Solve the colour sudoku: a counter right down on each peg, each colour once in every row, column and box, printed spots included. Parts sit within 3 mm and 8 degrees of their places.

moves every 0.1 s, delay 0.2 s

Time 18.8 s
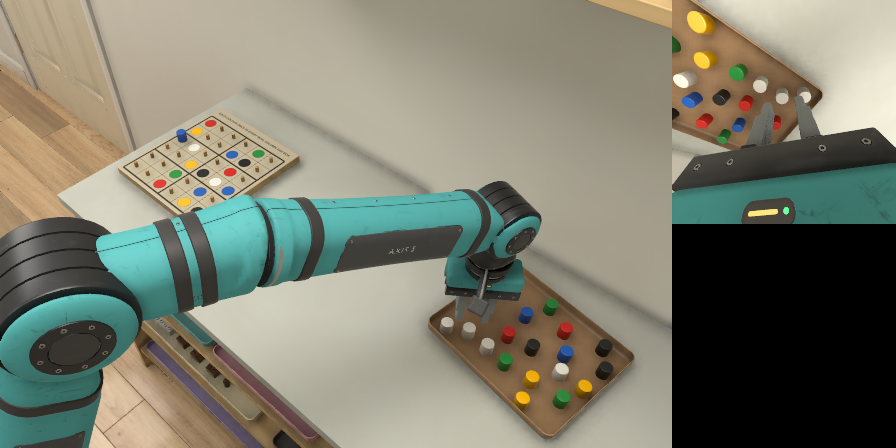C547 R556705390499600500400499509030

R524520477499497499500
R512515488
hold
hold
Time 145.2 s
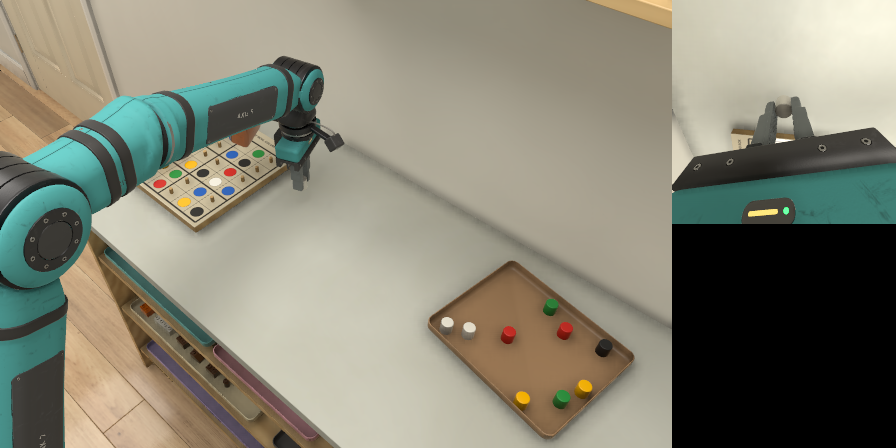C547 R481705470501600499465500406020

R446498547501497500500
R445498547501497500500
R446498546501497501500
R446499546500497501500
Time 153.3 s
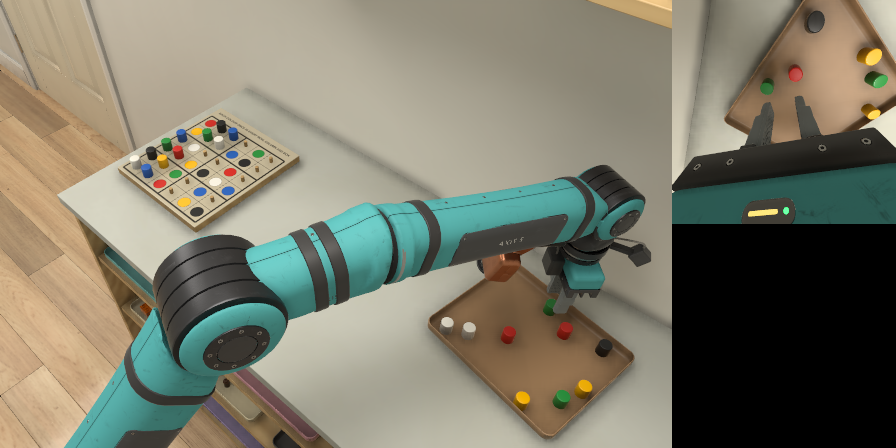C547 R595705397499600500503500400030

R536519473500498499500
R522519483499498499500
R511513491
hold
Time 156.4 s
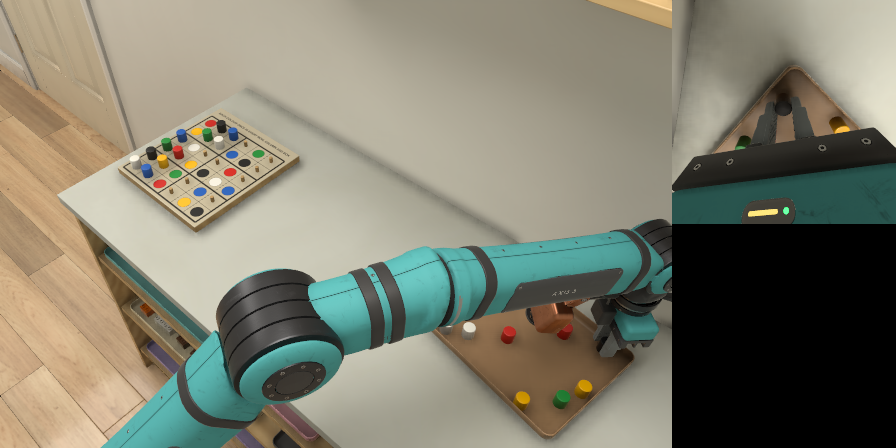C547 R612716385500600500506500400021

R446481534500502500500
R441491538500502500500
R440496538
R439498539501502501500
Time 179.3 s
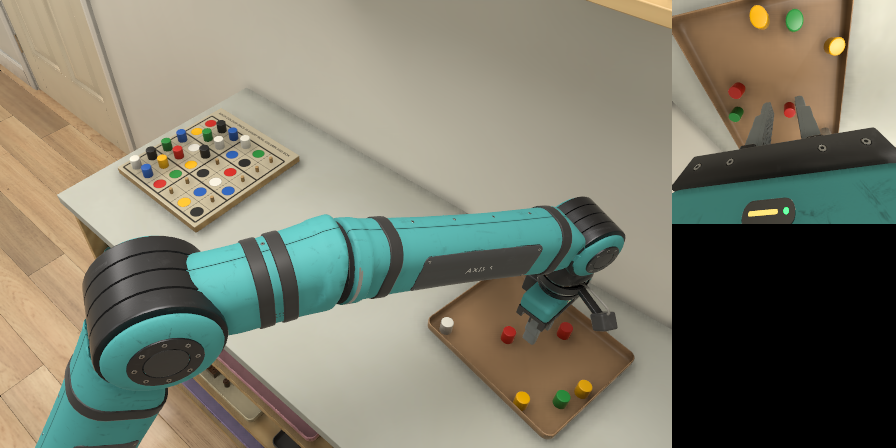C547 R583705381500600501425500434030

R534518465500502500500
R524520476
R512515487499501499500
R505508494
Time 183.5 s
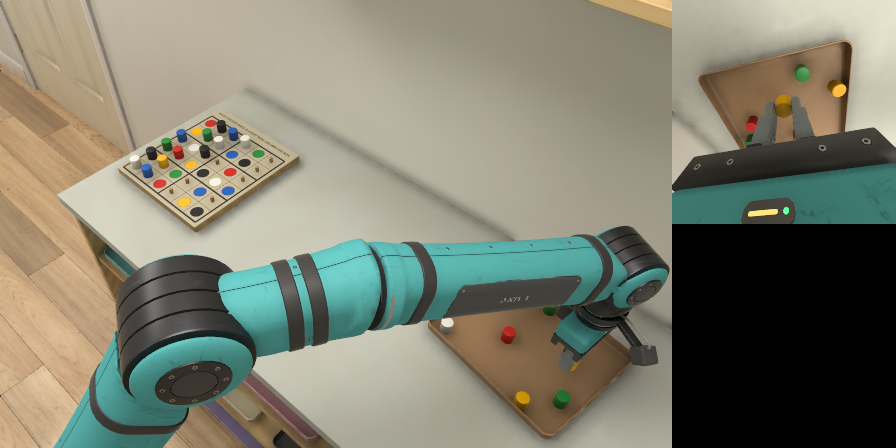C547 R592707371500600500423500437021

R443498545501502500500
R443499545501502500500
R443498545501502501500
R443498545
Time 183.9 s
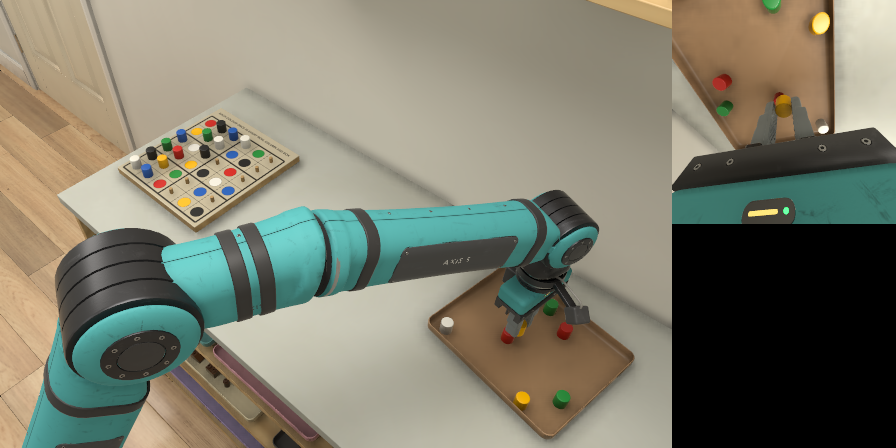C547 R572705387501600500421500439021

R444498545500502501500
R444499544
R443499544500502500500
R443499544501502500500
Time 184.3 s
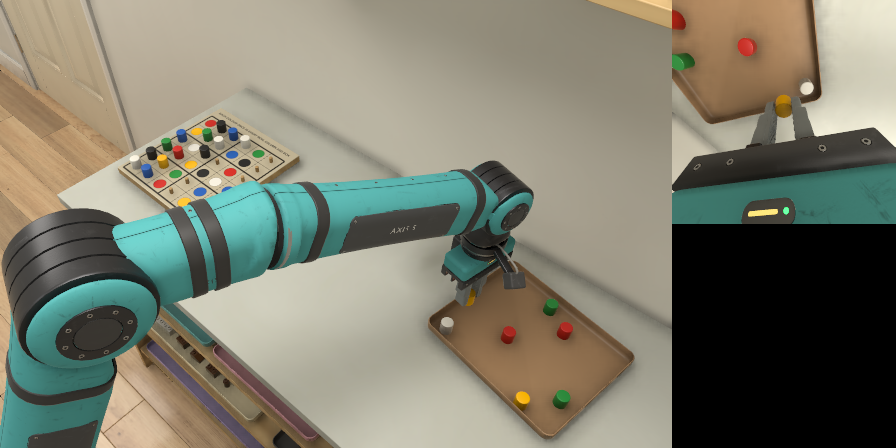C547 R554705402500600500420500440021

R443498544501502500500
R444498544
R444499544501502500500
R444498545
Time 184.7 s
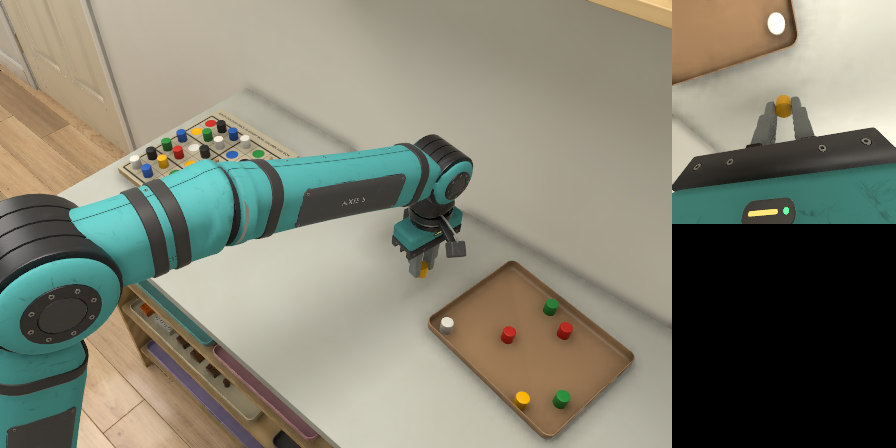C547 R535705417500600500418500442021

R443499544500502501500
R443499544500502501500
R444498544
R444498544501502500500
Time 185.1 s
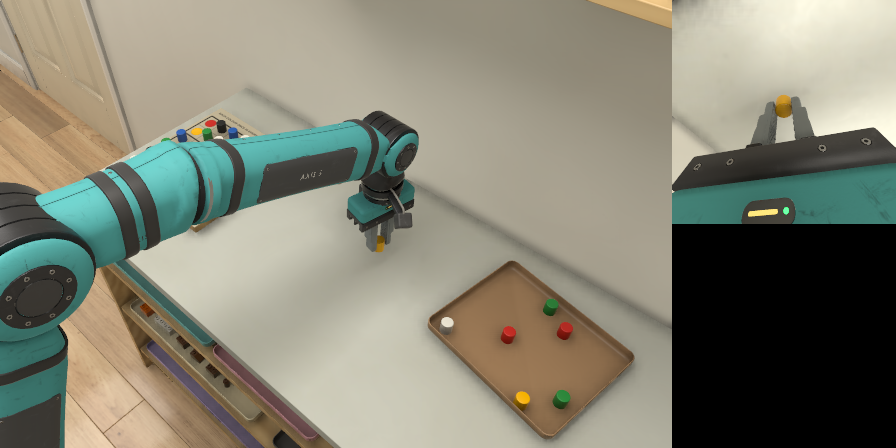C547 R516705432500600499417500444021

R444498544
R444498544501502501500
R444498544
R444498544501502501500
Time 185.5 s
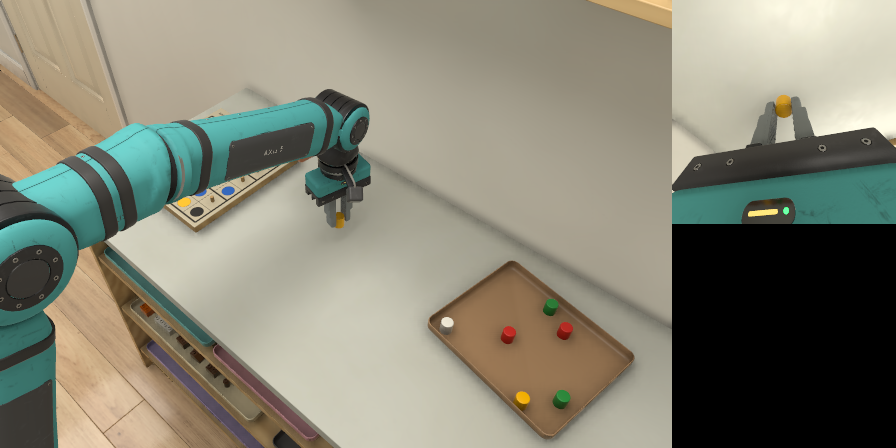C547 R498705446501600500416500446021

R444498544
R444498544501502500500
R444499544500502500500
R444499544
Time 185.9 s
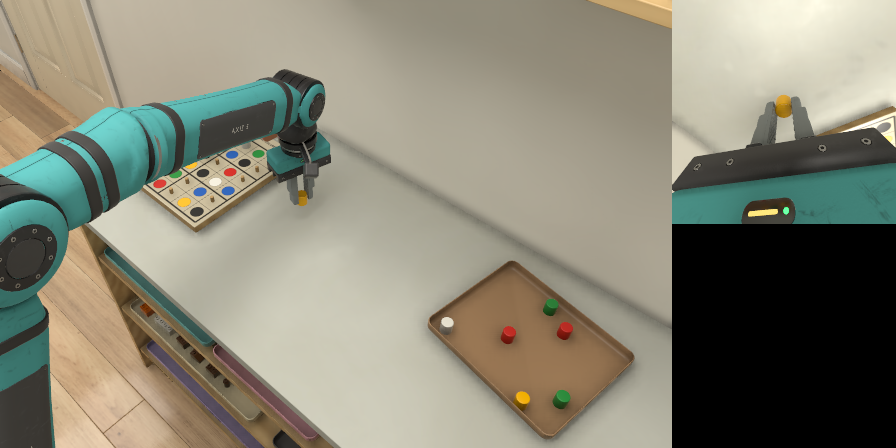C547 R482705459500600500415500447021

R444499544500502501500
R444498544501502501500
R443499543
R444499543501502500500
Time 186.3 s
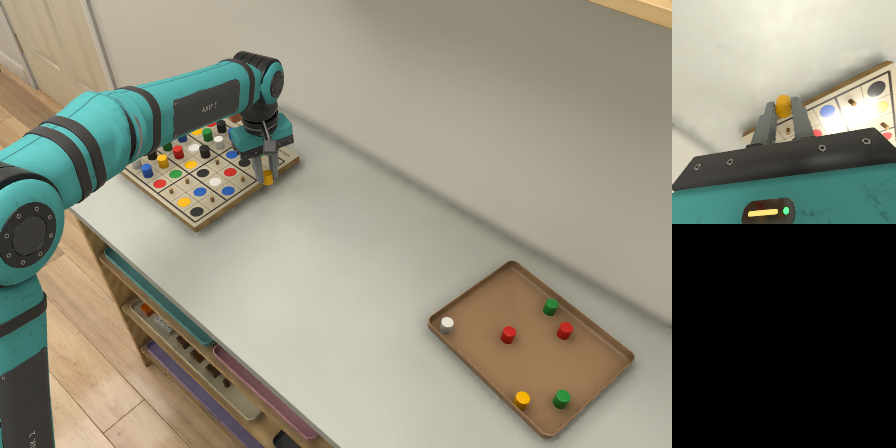C547 R461705476500600499414500449021

R445500542
R449501540500502500500
R457506533
R467508525
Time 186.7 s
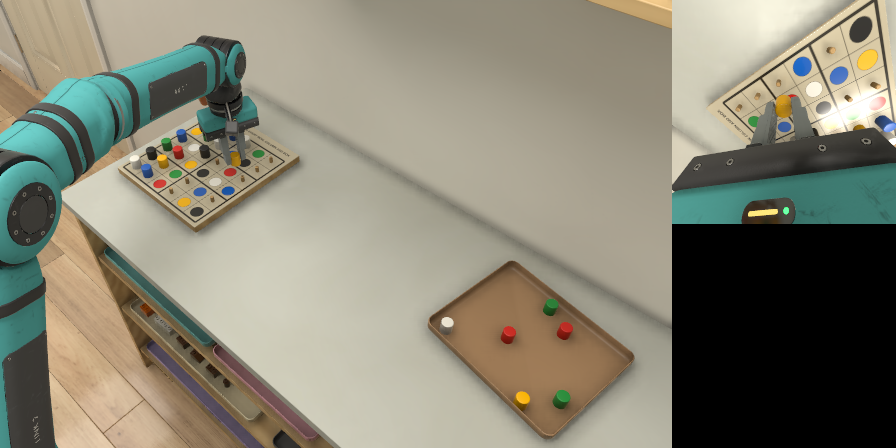C547 R443706490500600500413500451021

R480507515501501501500
hold
hold
hold
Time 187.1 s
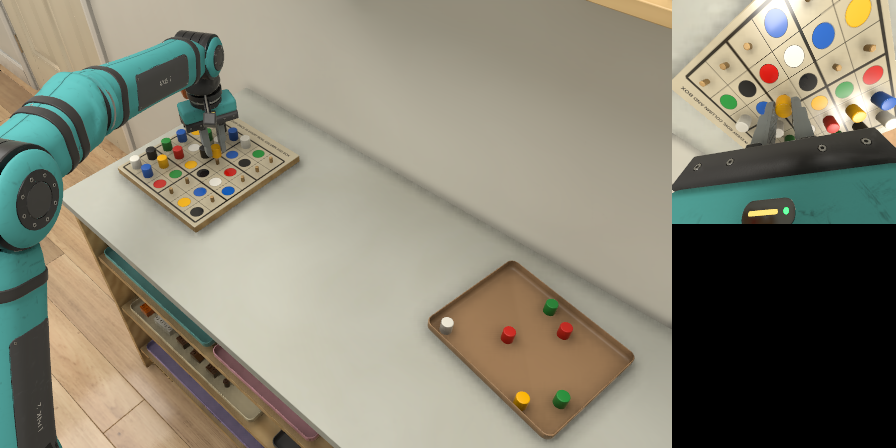C547 R433708498500600499412500452021

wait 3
R500498498
hold
hold
R500500498
R500502499
R500504499
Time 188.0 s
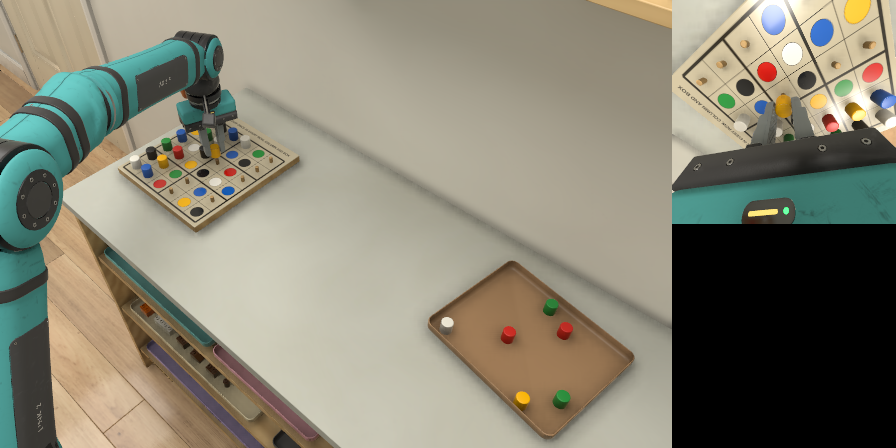C547 R432708499500600500412500452021

R500505499
R500506499
R500506499
R500506499
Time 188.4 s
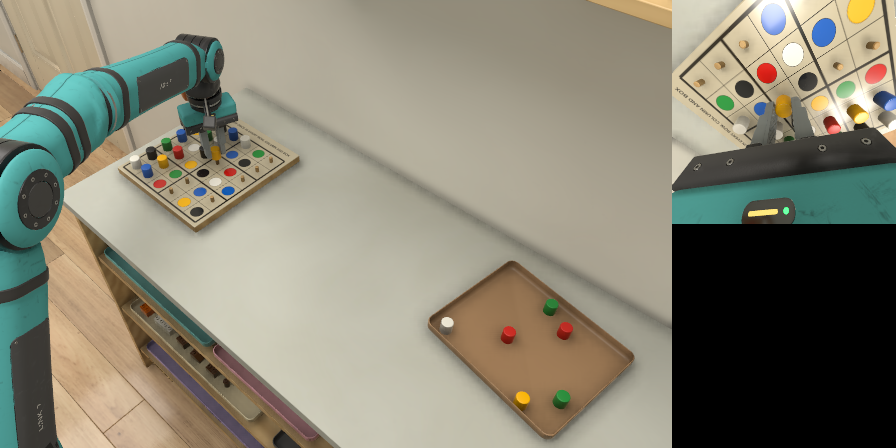C547 R433710499500600500412500452021

R500506499
R500506499
R500508498
R500498499500500500500
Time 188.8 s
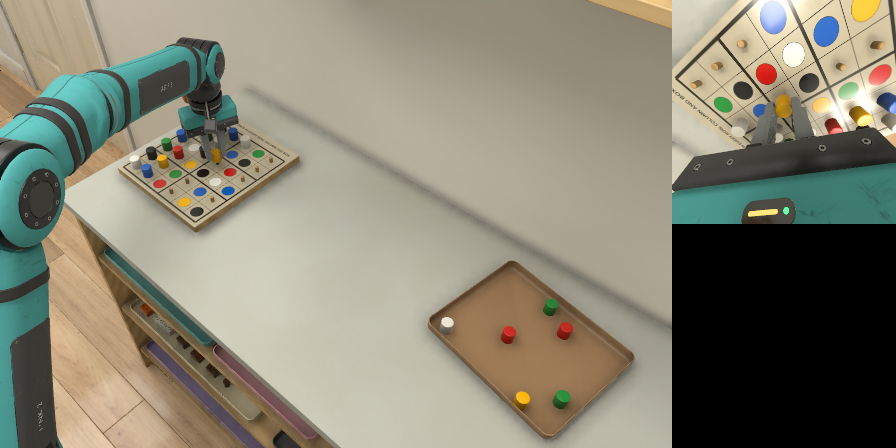C547 R433712499500600501412500452021

R500493498
hold
hold
hold
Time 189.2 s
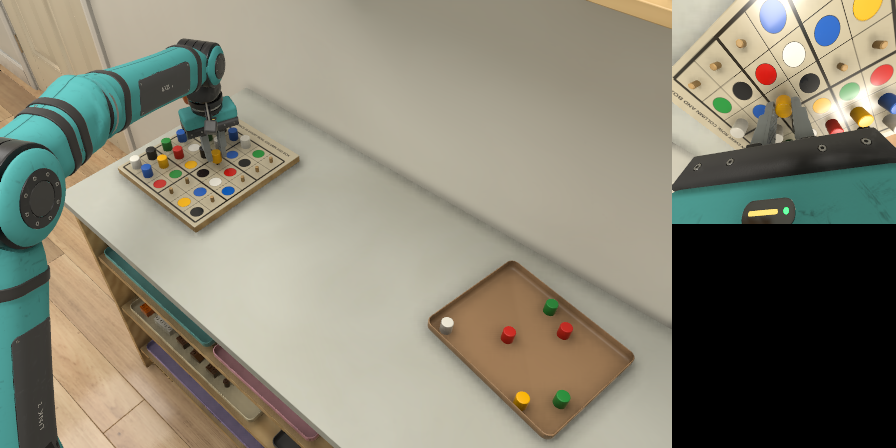C547 R433712499499600501412500452021

hold
R500498498499500499500
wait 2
R500500498
R500502498
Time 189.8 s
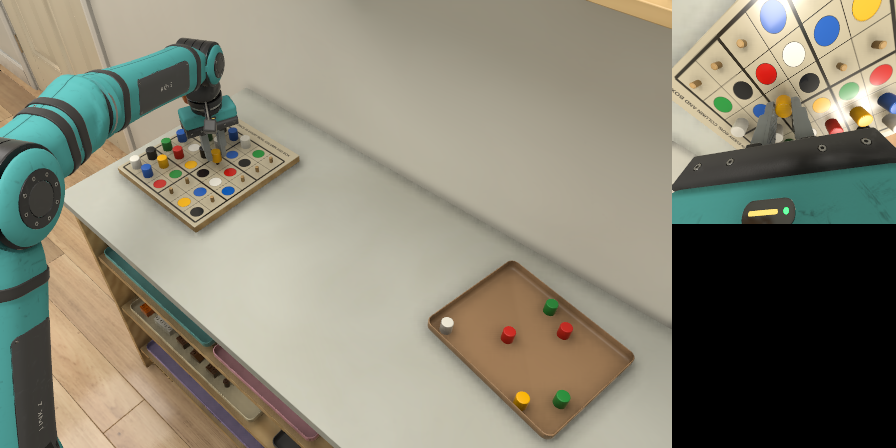C547 R433712499500600501412500452021

R500505498
R500507498
R500507498
R500506498
hold
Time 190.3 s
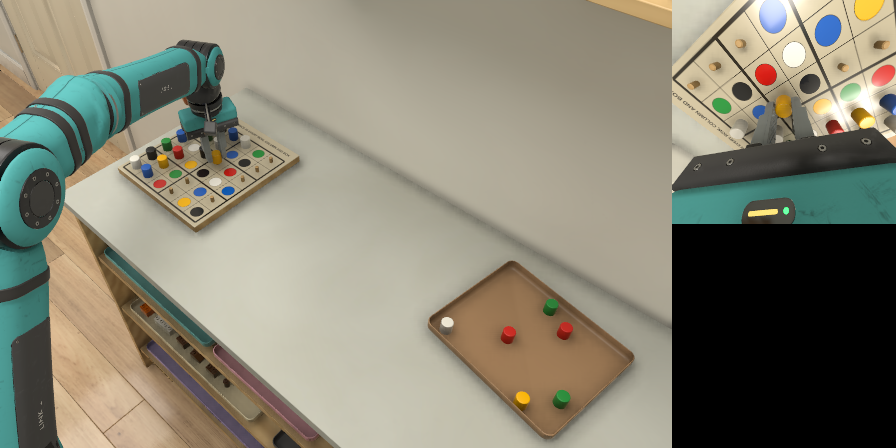C547 R433713499500600501412500452021

hold
hold
R500498499500500500500
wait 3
R500498499500500500510
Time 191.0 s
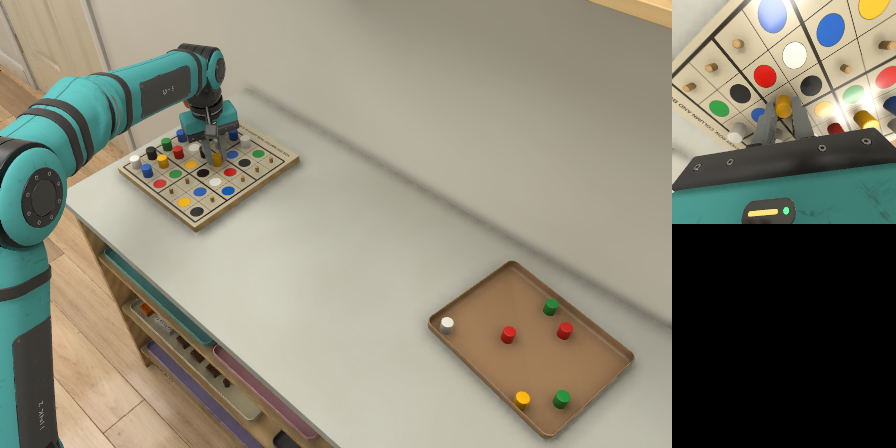C547 R433715499500600500412500452021

R500498499500500500509
hold
R500488498
R502476496
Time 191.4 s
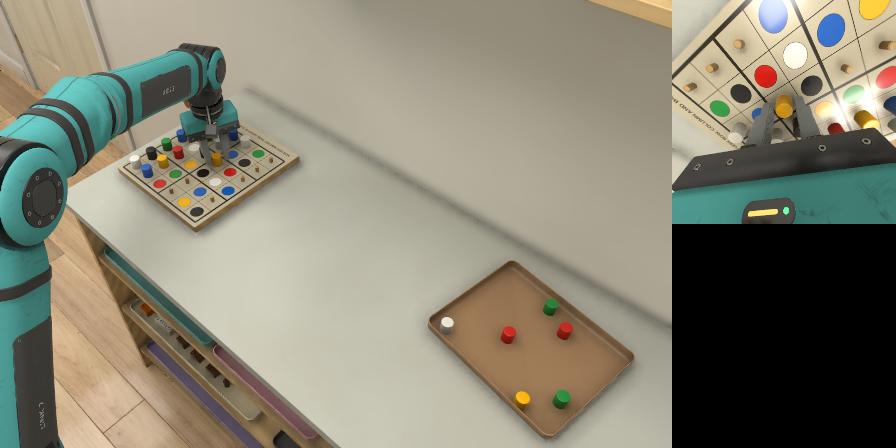C547 R433715499500600500412500452030

R515470486
R531473474
R546481463500501500500
R553489457500502500500
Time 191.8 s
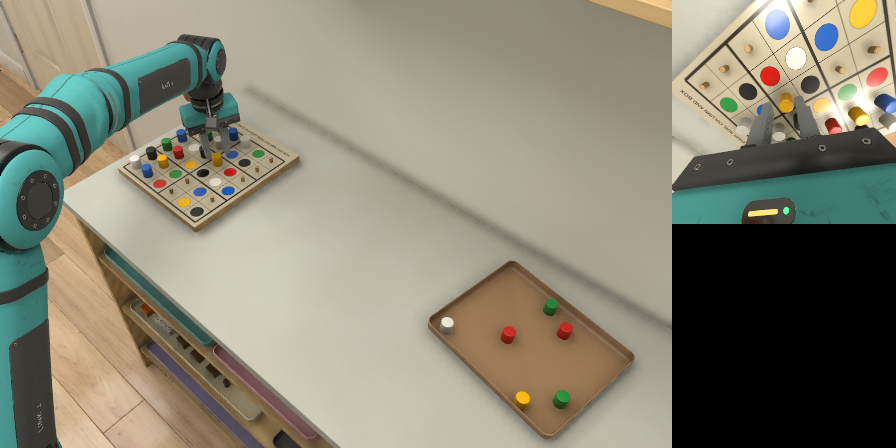C547 R435708497500600500412500452030

R555495455
R556497455500502499500
R556498455500502499500
R556498455500502499500
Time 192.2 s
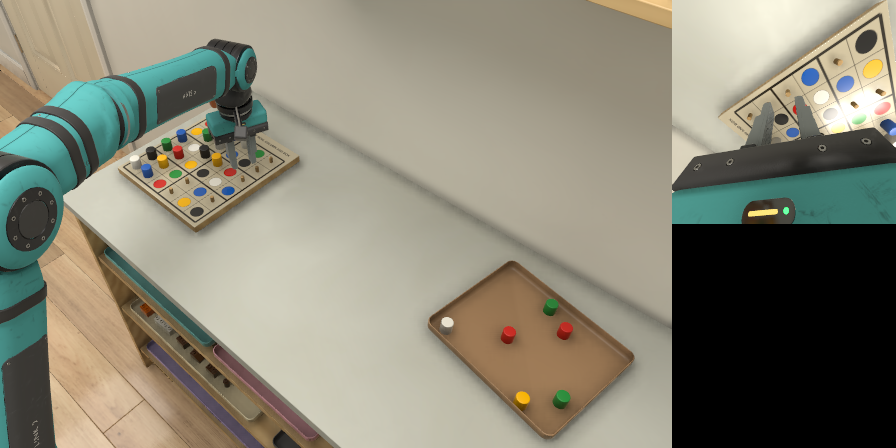C547 R452705484499600501411500454030

R556498455499502500500
R556499455499502500500
R557499455500502500500
R557498455500502499500
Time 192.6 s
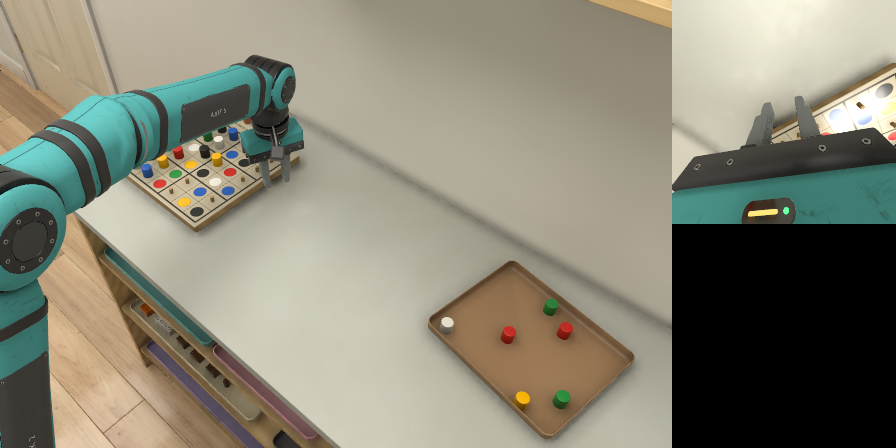C547 R471705469500600500410500456030

R556498455500502499500
R556499455499502499500
R556499455500502499500
R556499455500502500500
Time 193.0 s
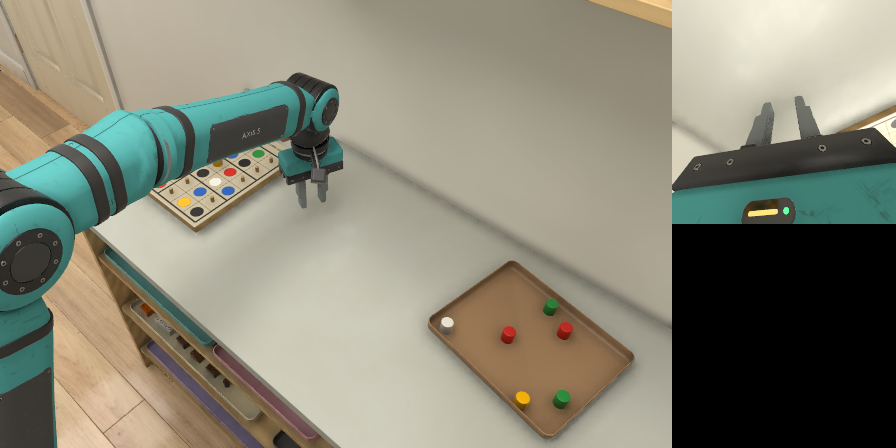C547 R490705455500600501409500458030

R556498455500502500500
R556498455499502500500
R557499455499502499500
R557499455500502499500
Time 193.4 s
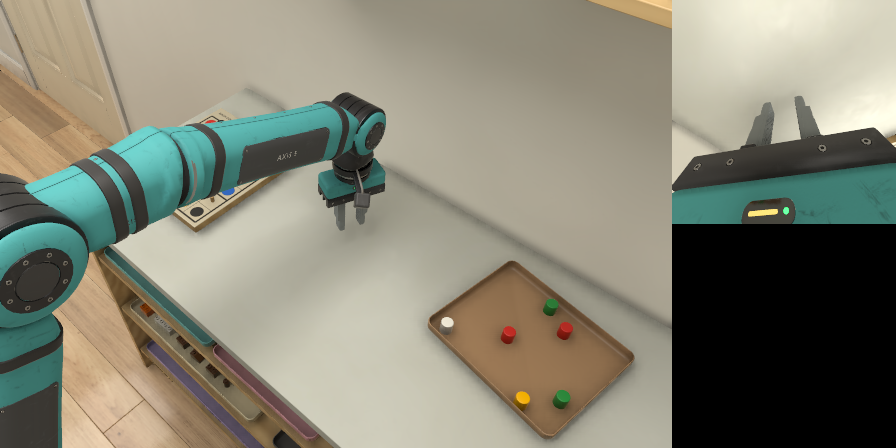C547 R508705441499600501408500460030

R556499455500502499500
R556498455500502499500
R556498455499502499500
R556498455499502499500
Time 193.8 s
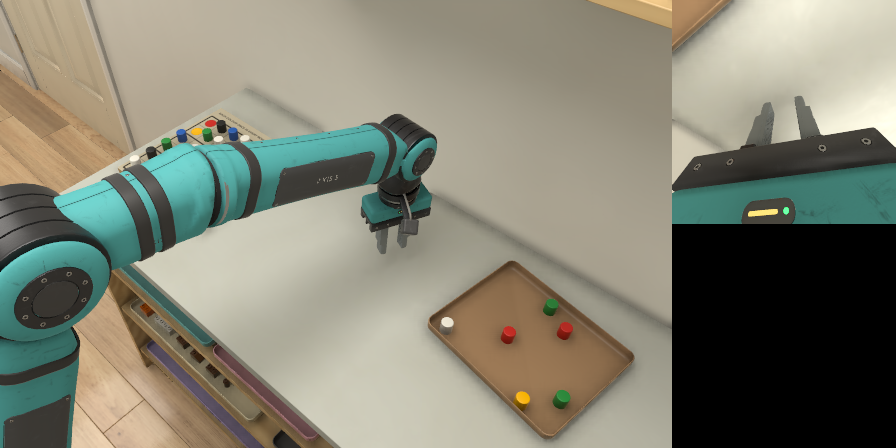C547 R525705428499600501408500462030

R556499455500502500500
R556499456500502500500
R556500456500502500500
R556502456499502499500
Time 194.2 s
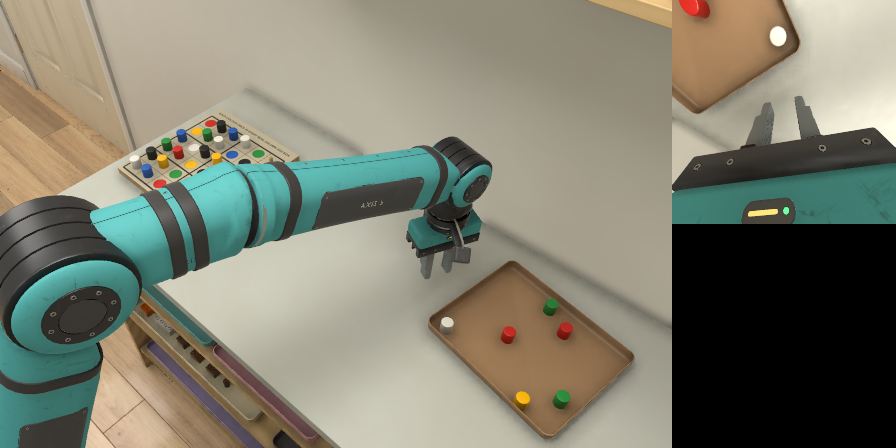C547 R546705412499600500407500464030

R554506457499502499500
R551510459500502499500
R541516467500502499500
R529521476
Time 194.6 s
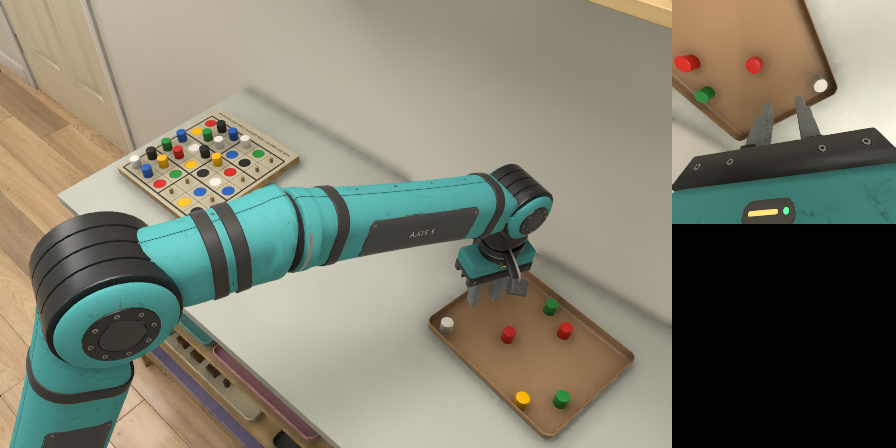C547 R564706398500600500406500466030

R516517487
R507510494
hold
R500500499500501500500
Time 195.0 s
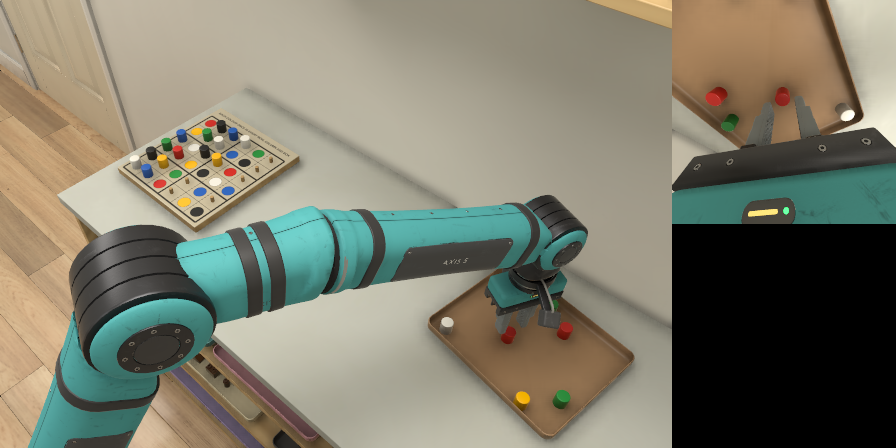C547 R574713390500600500405500468030

hold
hold
R499507500
R499515500
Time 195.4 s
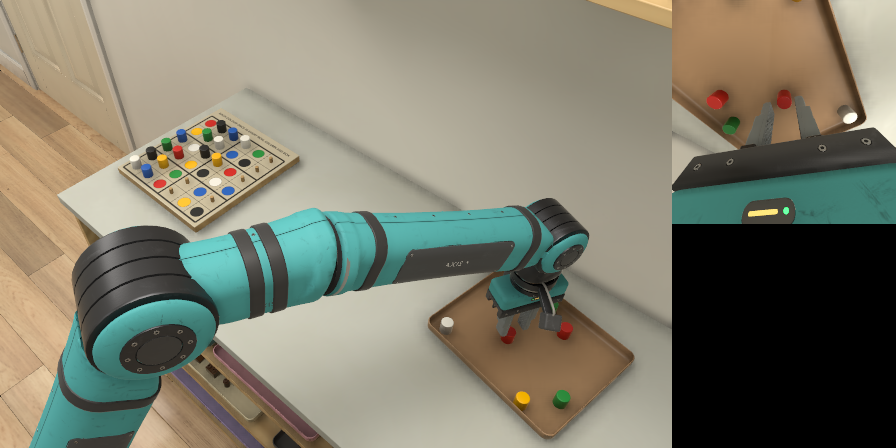C547 R574713390500600500405500468030

R499519500
R499515500
R499508500
R499503500
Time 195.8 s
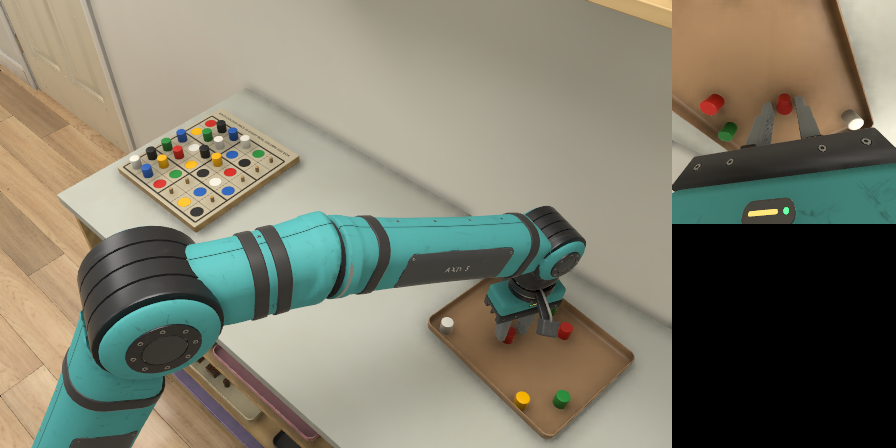C547 R574718390500600500405500469030

hold
R499499500500500500482
hold
hold
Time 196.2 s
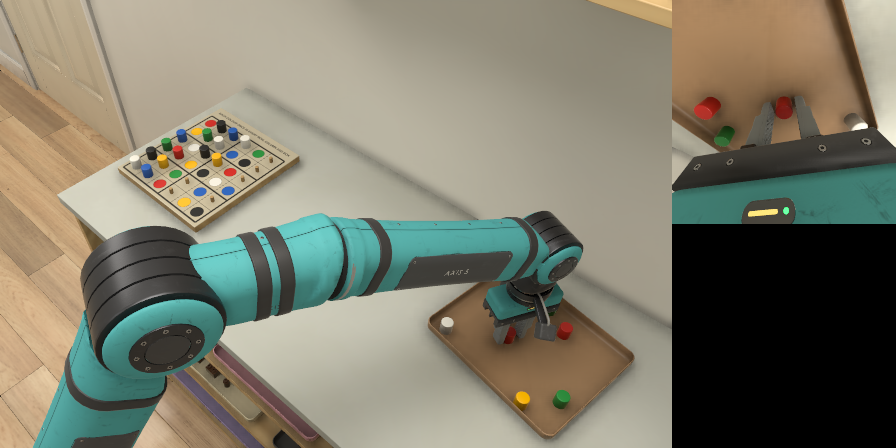C547 R574720390500600500405500469030

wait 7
R499485501
R496471502
R483460510
R467460518
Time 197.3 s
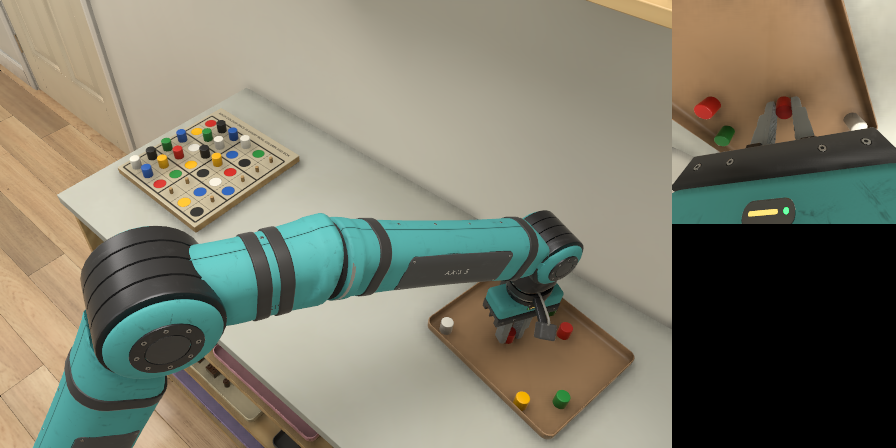C547 R574719390500600500405500469021

R453470528
R444481533500501500500
R439492536500502500500
R437496537
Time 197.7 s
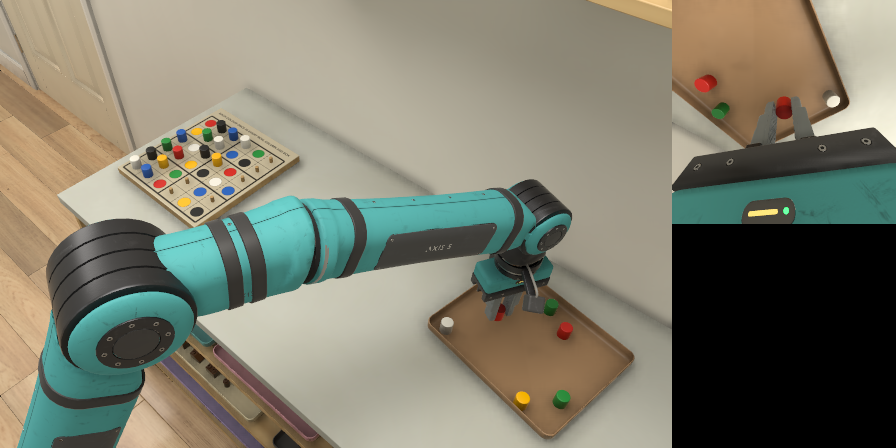C547 R566707395500600500405500469021

R437498537
R437498537500501501500
R437499537500502501500
R437499537
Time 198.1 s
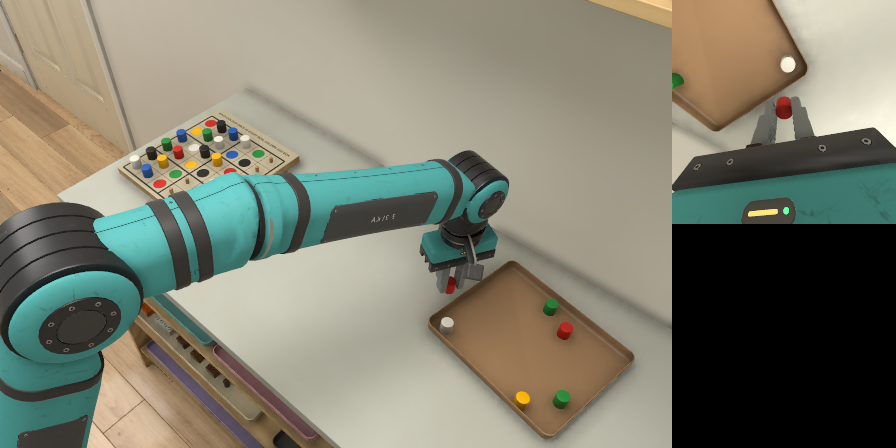C547 R546705407501600500405500470021

R437498537501502500500
R437499536
R437498536501502500500
R437499536
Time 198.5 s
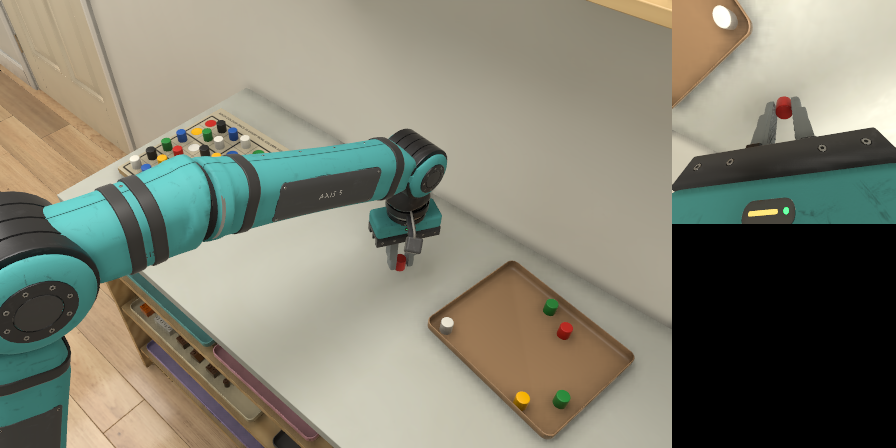C547 R526705420500600499404500472021

R437499537
R437498537501501501500
R437498537501502501500
R437499536
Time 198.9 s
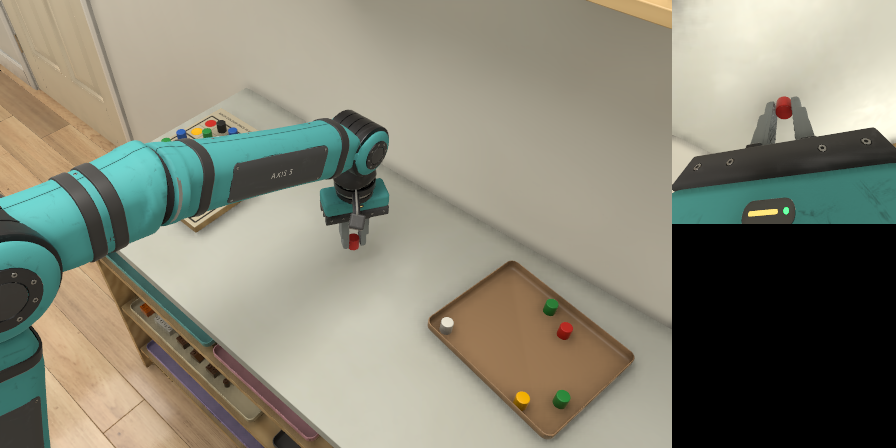C547 R505705432501600500404501474021

R437499536500502501500
R437498536
R438498537500502500500
R438498537501502500500
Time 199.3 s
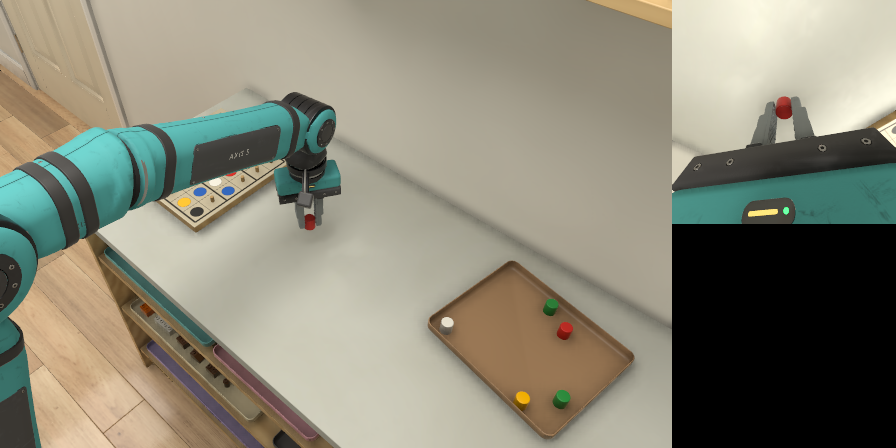C547 R484705444500600500403500476021

R437498537
R437498537501501501500
R437498537501502501500
R438499537
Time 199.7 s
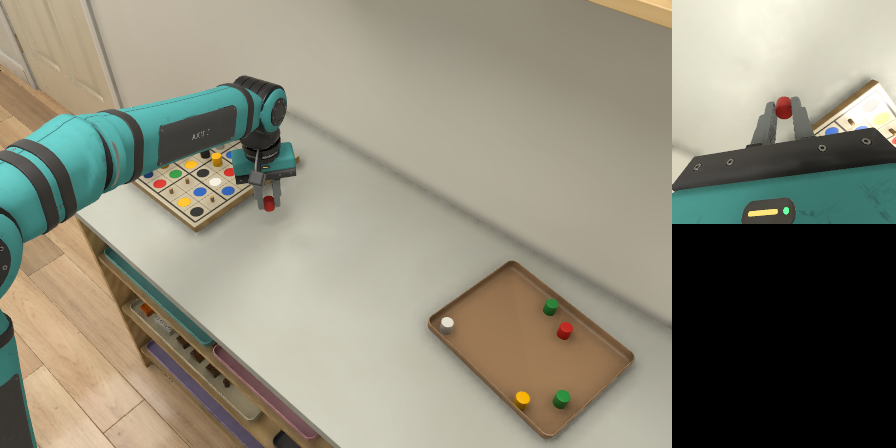C547 R464705456501600499403501478021

R437499536
R438499536500501501500
R439500535500502500500
R443502533
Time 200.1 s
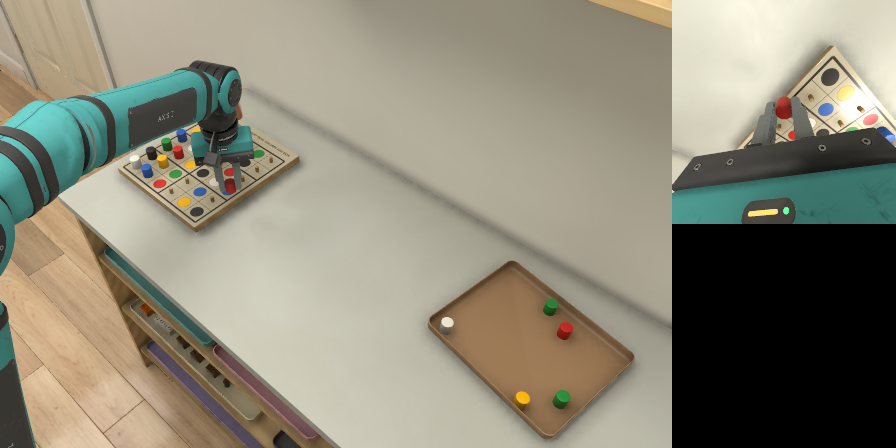C547 R443705468500600500402500479021

R452505528
R464508521501501501500
R478506512
hold
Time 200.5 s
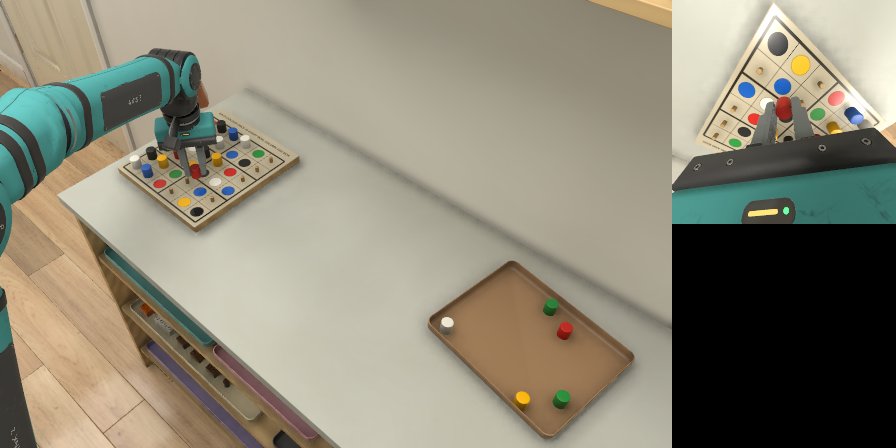C547 R426706479501600499402501481021

R496500501
hold
hold
hold
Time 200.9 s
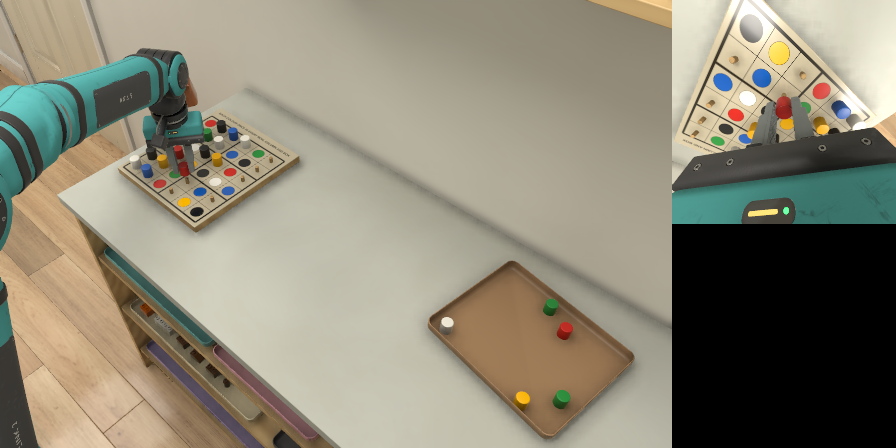C547 R419708483500600500402500482021

R500500499
R500502499
R500504499
R500505499
R500506498
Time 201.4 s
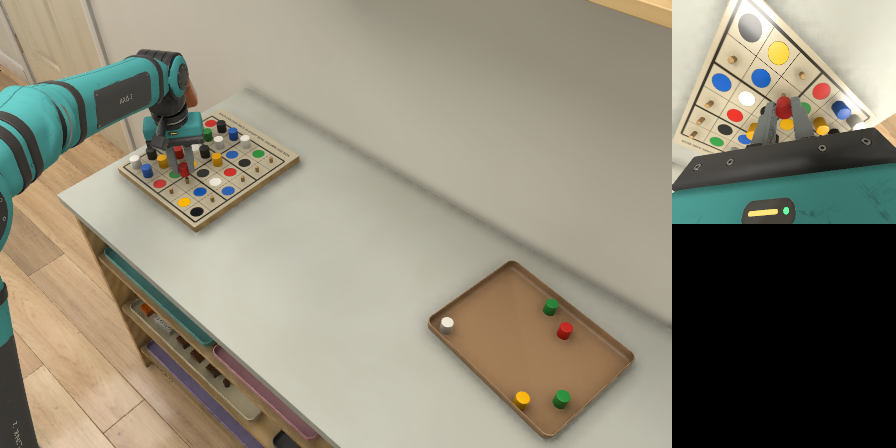C547 R419709483500600500402500482021

R500506498
R500506498
R500506499
R500506499
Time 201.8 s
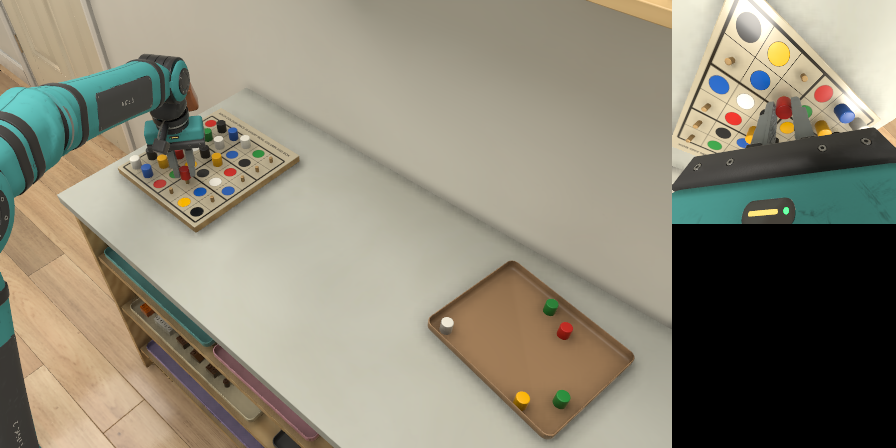C547 R419711483500600500402500482021

R499506499
R499506499
R499505499
hold
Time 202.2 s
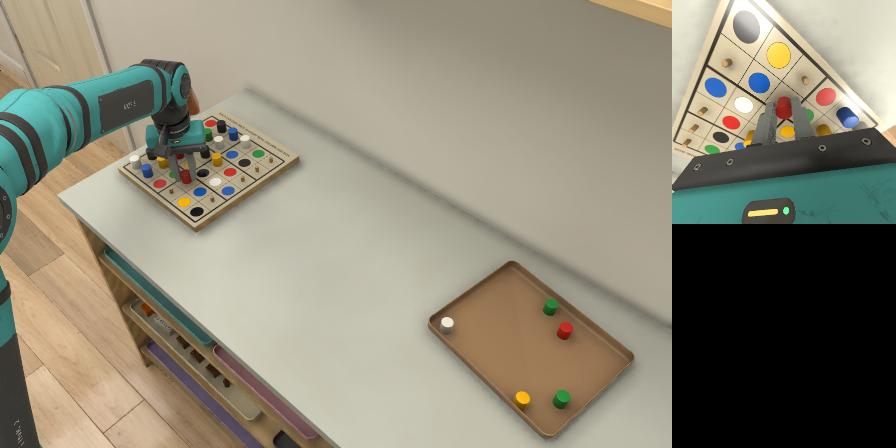C547 R419714483500600500402500482021

hold
hold
R500500499500500500510
R500500499500500500509
hold
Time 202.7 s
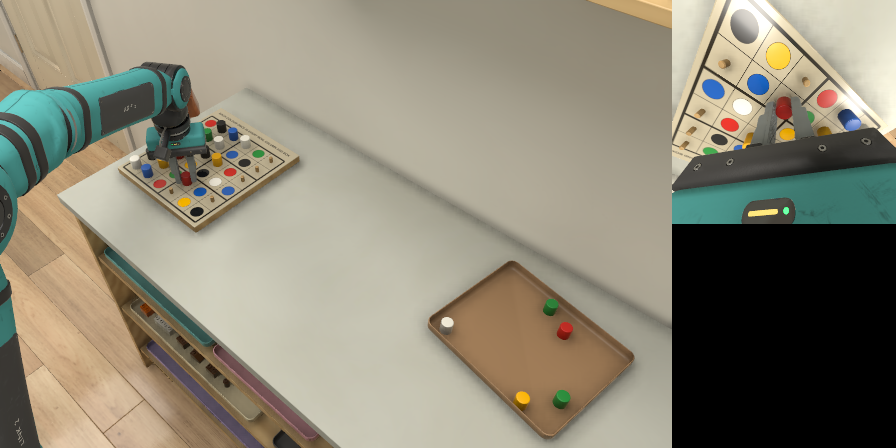C547 R419715483500600500402500482021

hold
R500494499
R501481498
R507471493
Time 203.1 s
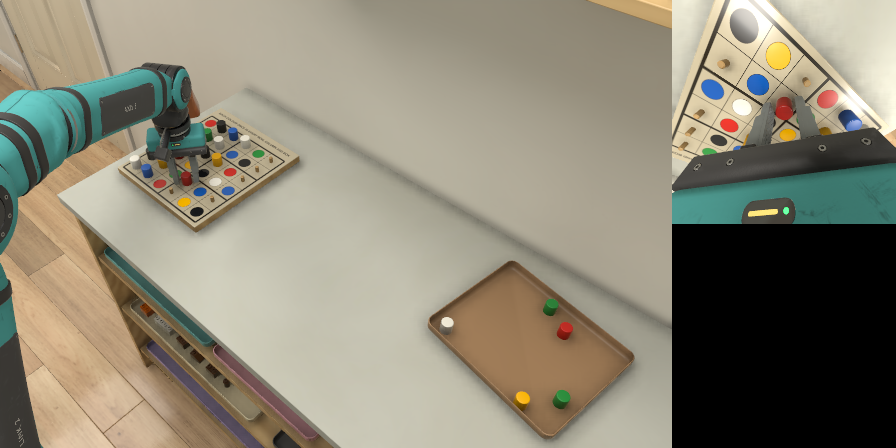C547 R419715483500600500402500482030

R524469482
R541476469500501500500
R553486461
R558492457
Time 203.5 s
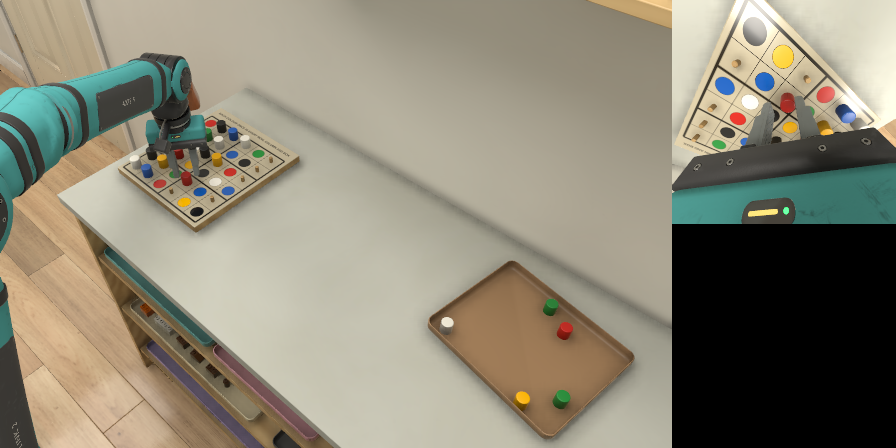C547 R420710482500600500402500481030

R559496456500501499500
R560498455
R560499455500501499500
R560499455499501500500
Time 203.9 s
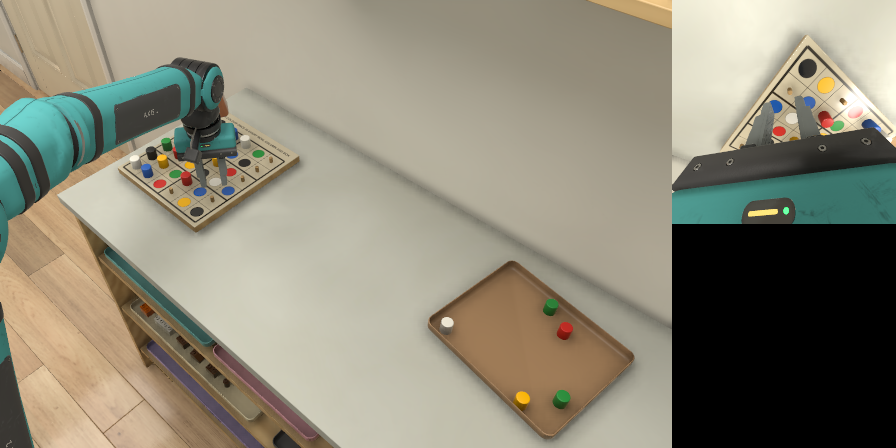C547 R439705468499600500402500483030

R560498455499502500500
R560499455
R560499455500501499500
R560499455500501499500
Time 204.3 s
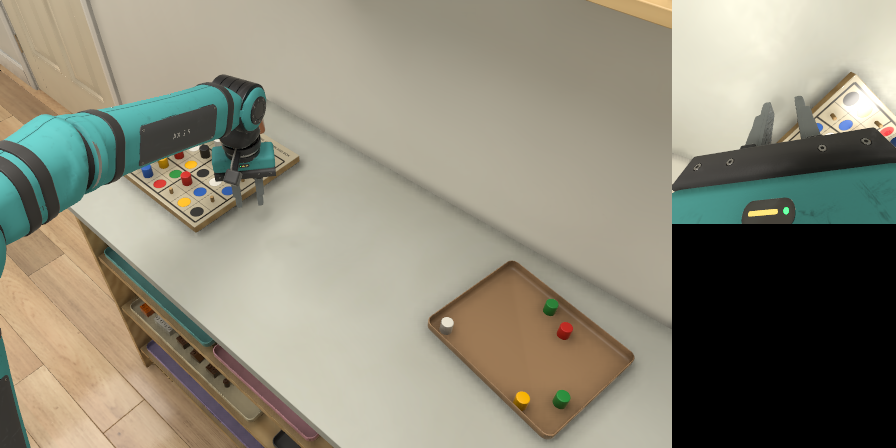C547 R459705454499600500401499484030

R560499455500501499500
R560499455
R560499455500501499500
R561499455
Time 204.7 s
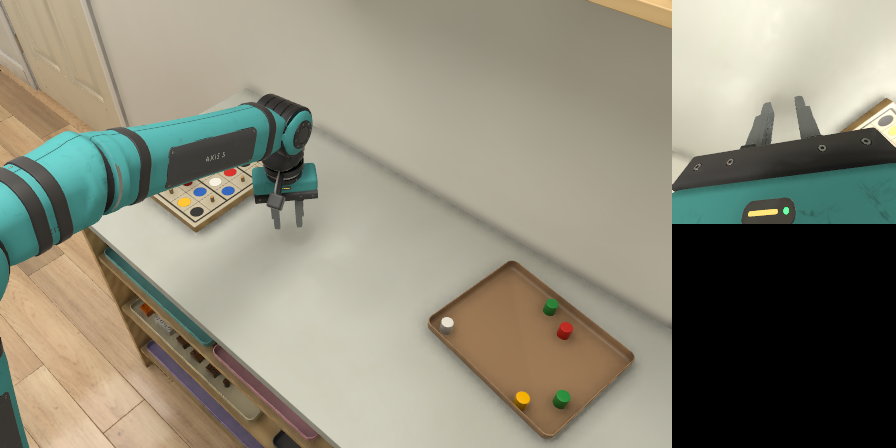C547 R479705440499600500401499486030

R561499455499502499500
R561499456
R560499456
R560499456500501499500
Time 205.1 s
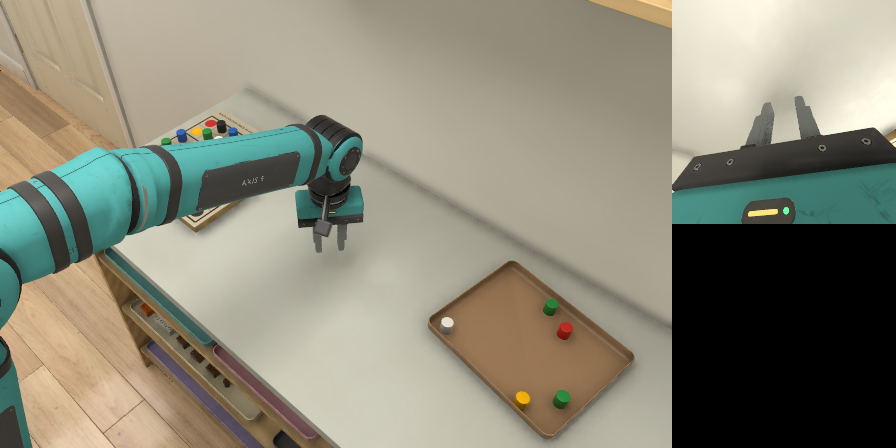C547 R499705426500600501401500487030

R561498455500501499500
R561499455
R561499455499501500500
R561499456499502500500
